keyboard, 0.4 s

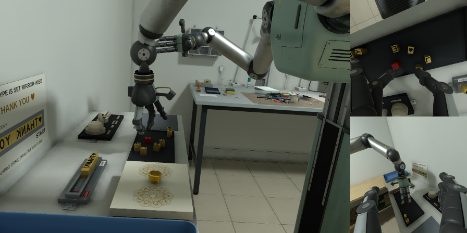R -11 28 1111, -44 7 -89, -88 12 45, 126, tips 0 -75 145, 23 74 147, 0 74 147, -23 74 147. L -73 282 834, 6 100 5, -37 7 -93, 24, tips 0 22 145, 23 -101 130, 0 -20 146, -23 -102 129. Base. Camera 1152, 2 27 96, 100 -7 0

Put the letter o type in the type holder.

L> d36 f1 w65 i10 e33 j2
